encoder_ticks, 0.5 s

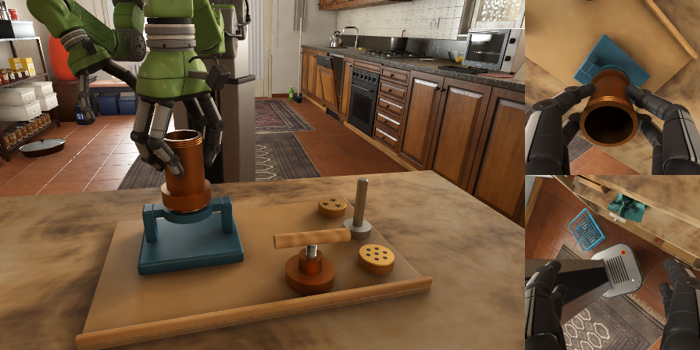R joints -18 -56 72 100 95 -152 118, 267 -5 156, -18 43 -88, 89 -31 -33, 126, tips 18 -74 147, 18 74 147, -18 74 147, -18 -74 147. L joints 26 -3 71 47 64 -152 -153, 499 402 155, -1 -1 -100, 98 -19 -1, 37, tips 19 23 146, 18 -30 147, -18 -31 147, -18 25 146. Torso joints 754. Base. Camera 849 722 328, -81 -44 -39, -48 88 0
1840,1407,2872,3190,3128,315,3389,126,18,-74,147,18,74,147,-18,74,147,-18,-74,147,2341,2013,2851,2583,2778,315,311,37,19,23,146,18,-30,147,-18,-31,147,-18,25,146,754,0,0,2048

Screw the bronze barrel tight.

1840,1407,2869,3192,3126,316,3388,126,18,-74,147,18,74,147,-18,74,147,-18,-74,147,2341,2020,2848,2595,2792,294,247,22,18,15,143,18,-12,142,-18,-13,142,-18,11,142,754,0,0,2048
